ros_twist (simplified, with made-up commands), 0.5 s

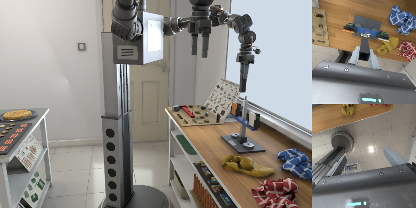R 460 -420 558, 0 0 -100, 48 -88 0, 110. L 631 80 406, 0 0 -100, 48 -88 0, 25. Base. Camera 630 -1441 629, -31 92 -26, 95 32 0

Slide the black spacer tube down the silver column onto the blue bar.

right_twist: {linear: {x: 0.000, y: 0.000, z: 0.000}, angular: {x: 0.00, y: 0.00, z: 0.00}}
right_gripper: {position: 0.110}
left_twist: {linear: {x: 0.033, y: -0.009, z: -0.009}, angular: {x: 0.00, y: 0.00, z: 0.00}}
left_gripper: {position: 0.000}
cmd_vel: {linear: {x: 0.000, y: 0.000}, angular: {z: 0.000}}
